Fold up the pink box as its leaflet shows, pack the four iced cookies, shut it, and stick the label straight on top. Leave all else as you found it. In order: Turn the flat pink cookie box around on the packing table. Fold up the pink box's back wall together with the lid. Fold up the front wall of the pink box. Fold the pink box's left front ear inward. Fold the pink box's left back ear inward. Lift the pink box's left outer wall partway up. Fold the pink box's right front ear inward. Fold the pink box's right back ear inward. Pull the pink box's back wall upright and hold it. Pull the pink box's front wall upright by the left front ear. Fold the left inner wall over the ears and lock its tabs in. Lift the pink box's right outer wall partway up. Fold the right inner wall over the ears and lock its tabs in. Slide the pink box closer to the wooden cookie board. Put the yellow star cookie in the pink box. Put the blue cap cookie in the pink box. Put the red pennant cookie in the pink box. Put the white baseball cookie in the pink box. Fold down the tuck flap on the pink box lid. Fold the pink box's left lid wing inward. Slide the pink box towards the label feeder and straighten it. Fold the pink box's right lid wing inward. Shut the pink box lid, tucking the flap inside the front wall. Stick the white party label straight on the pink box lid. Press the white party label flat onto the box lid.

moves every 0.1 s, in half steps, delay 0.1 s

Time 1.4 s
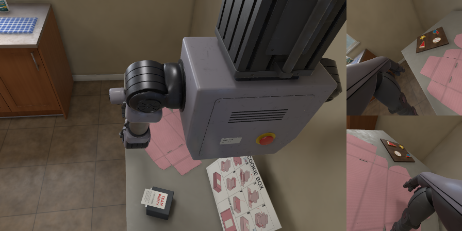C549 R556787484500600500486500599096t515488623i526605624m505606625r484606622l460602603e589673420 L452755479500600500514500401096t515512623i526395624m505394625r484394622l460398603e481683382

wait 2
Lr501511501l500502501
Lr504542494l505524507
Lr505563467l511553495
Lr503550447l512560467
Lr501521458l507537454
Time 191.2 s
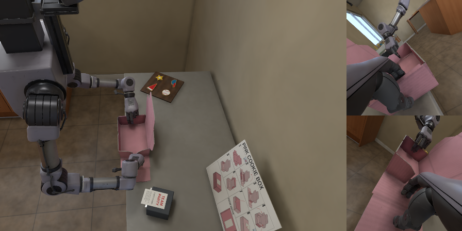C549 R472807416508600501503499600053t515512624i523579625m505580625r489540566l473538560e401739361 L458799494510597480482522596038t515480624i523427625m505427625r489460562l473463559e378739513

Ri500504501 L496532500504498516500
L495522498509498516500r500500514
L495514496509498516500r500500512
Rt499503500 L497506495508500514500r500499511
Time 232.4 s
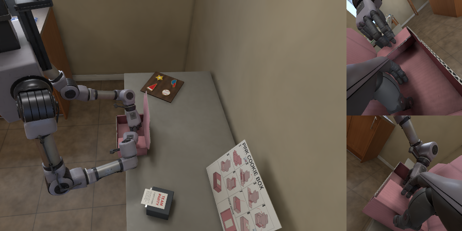C549 R462792442509599510487491599052t515514624i524580625m505581625r489540566l473537560e404739363 L463807479510600501470502595038t514480624i523428625m505425625r489460565l473463559e381735487

R495528496466500480500i500502501
R496524493468500483500
R497516495478500489500
Ri500499500
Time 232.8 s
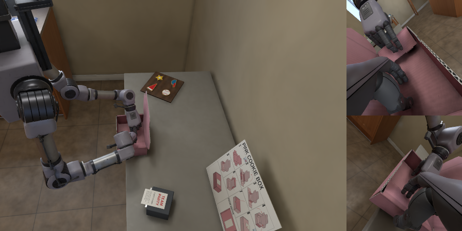C549 R462796441520597490487513598053t515514624i524583626m505581625r489540566l473537560e400741370 L463807479510600501470502595038t514480624i523428625m505425625r489460565l473463559e381735487

hold
Ri500498500m500499500
Rt500502500i500501500m500500501
R497506495497500499500t500505500m500501500
R499510494496500497500
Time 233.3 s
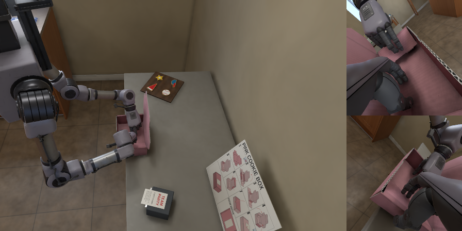C549 R462796441521597489487514598053t515514624i524583626m505581625r489540566l473537560e400741370 L463807479510600501470502595038t514480624i523428625m505425625r489460565l473463559e381735487

R499512494495500496500t500504500
R499512494495500496500t500503500
R499512494494500497500t500503500
R500512496494498497500t500503500
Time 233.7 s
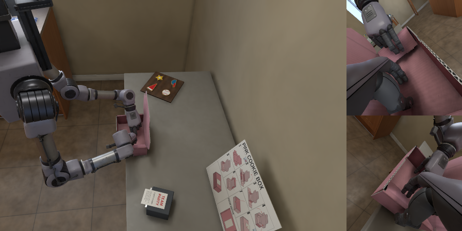C549 R463798440523596487487517598049t515519624i524584626m505582625r489540566l473537560e399741370 L463807479510600501470502595038t514480624i523428625m505425625r489460565l473463559e381735487

R500512496
R499512494496500497500t499502500
R499512494495500496500t499502500
R498510496495500496500t500502500i500501500
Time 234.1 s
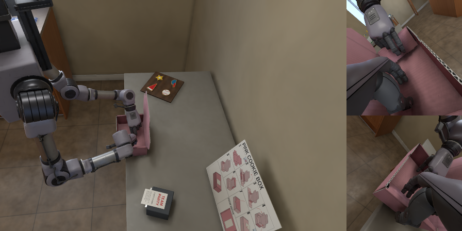C549 R463800439525595484487520597046t515522624i524584626m505582625r489540566l473537560e398741371 L463807479510600501470502595038t514480624i523428625m505425625r489460565l473463559e381735487

R499506494t500502500
R499504489t500502500
R499504489t500502500
R498504492498500501500t500502500i500501500m500499500
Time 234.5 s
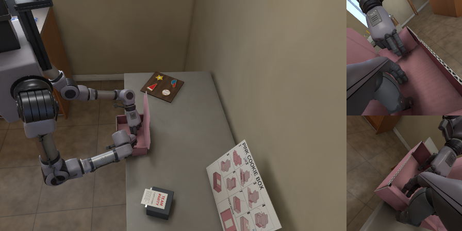C549 R464801438527595482487522597045t515525624i524586626m505583625r489540566l473537560e398741371 L463807479510600501470502595038t514480624i523428625m505425625r489460565l473463559e381735487

R498502492t500502500m500499500
R500502491t500502500m500499500
R499504489m500499500
R499504489500500500500t500502500m500499500
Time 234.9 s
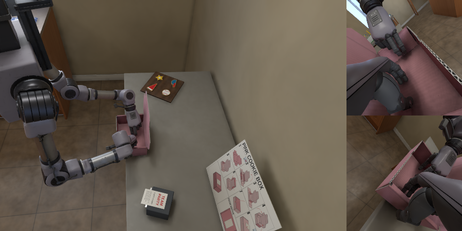C549 R464801438527595482487522597044t515527624i524587626m505584625r489540566l473537560e398741371 L463807479510600501470502595038t514479624i523428625m505425625r489460565l473463559e381735487

R499502489503500501500
R499502489508500502500m500499500
R499502489510500501500t500501500i500501500m500499500
R499500489512500501500t500501500
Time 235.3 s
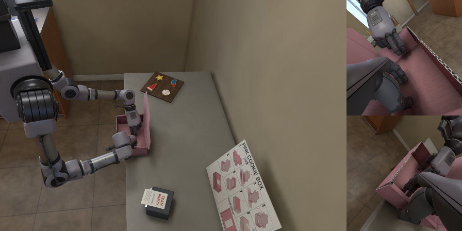C549 R464801438526595485487519597042t515529624i524587626m505584625r489541566l473537560e398741369 L463807479510600500470502595038t514479624i523427625m505425625r489460565l473463559e381735487

R499500489513500502500t500501500m500499500
R500502487513502502500t500501500m500499500
R498502488511500503500t500501500m500499500
R497502490511500503500m500499500
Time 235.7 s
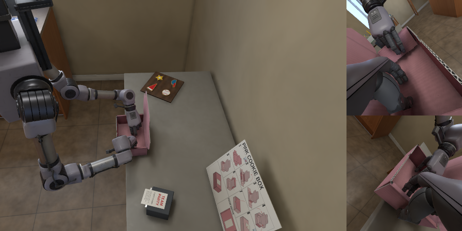C549 R464800437526596493487511599043t515530624i524589625m505585626r489541566l473537560e398740365 L463807479510600500470503595038t514479624i523427625m505425625r489460565l473463559e381735487

R498502492511500503500t500501501m500499500
R500502491510500501500
Rt500502500i500500499m500499500
R499504494503502501500t500503500i500500499
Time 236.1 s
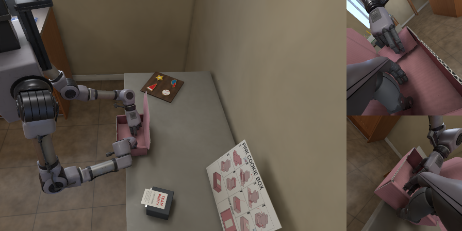C549 R464800437524597500486503599042t515531625i524589625m505586626r489540566l473537560e399739362 L463807479510600500470502595038t514479624i523428625m505425625r489460565l473463559e381735487

Rt500504499i500499500m500499499
R497502495500500500500t500503500i500500501
Rt500503500m500499500
Rm500499500
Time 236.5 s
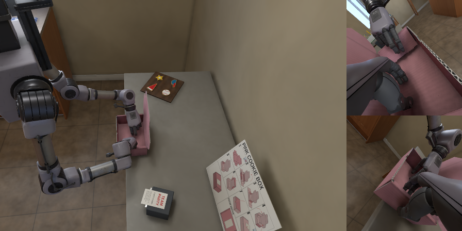C549 R464800437524597502487502599039t515534624i524590625m505587625r489540566l473537560e399739362 L463807479510600500470502595038t514479624i523428625m505425625r489460565l473463559e381735487

Rt500503500m500499500
Ri499490500m500489500
Ri498484500m500487501
hold
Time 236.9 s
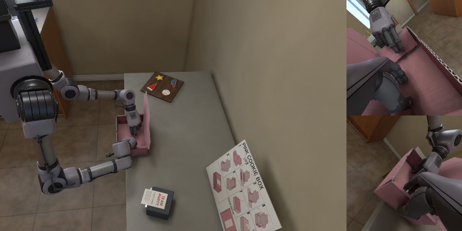C549 R464800437524597502487502599034t515536625i524586626m505583626r489540566l473537560e399739362 L463807479510600500470502595038t514479624i523428625m505425625r489460565l473463559e381735487

Rt500503499i500494500m500496500
Rt500504499i500499500
Ri500501500m500501500r500499501
Ri500501500
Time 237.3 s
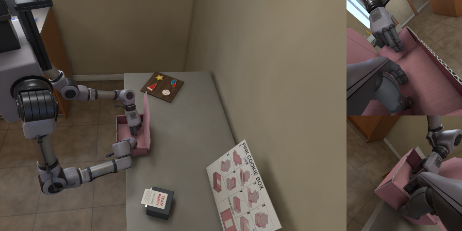C549 R464800437524597502487502599027t515537625i523579626m505578626r489540566l473537560e399739362 L463807479510600500470502595038t514479624i523428625m505425625r489460565l473463559e381735487

hold
hold
hold
R498502496505500502500
R499502494510500501500
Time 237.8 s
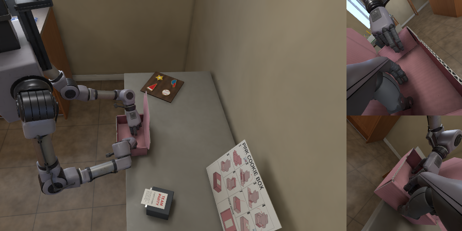C549 R464800437525597502487502599029t515537625i524581626m505579627r489540566l473537560e399739362 L463807479510600500470502595038t514479624i523428625m505425625r489460565l473463559e381735487

R499500494510500501500
R497500495511500503500
R498500496513500502500
R498498496513500502500
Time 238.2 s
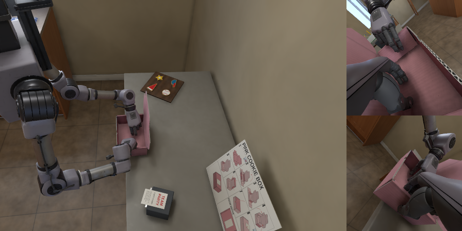C549 R464800436523597509487494599029t515537625i524581626m505580627r489539567l473537560e399738360 L463807479510600500470502595038t514479624i523428625m505425625r489460565l473463559e381735487

R498498496512500501500
R500498496510502501500
R498498496507502501500
R499498498503500501500
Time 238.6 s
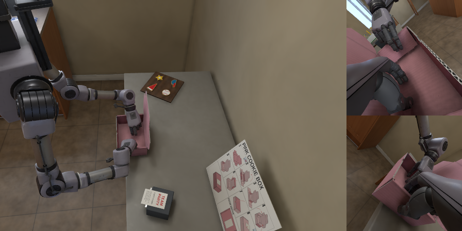C549 R464800436522596517487486598029t515537625i524581626m505580627r489539567l473537560e398738358 L463807479510600501470502595038t514480624i523428625m505425625r489460565l473463559e381735487

hold
hold
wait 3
R497498499
hold
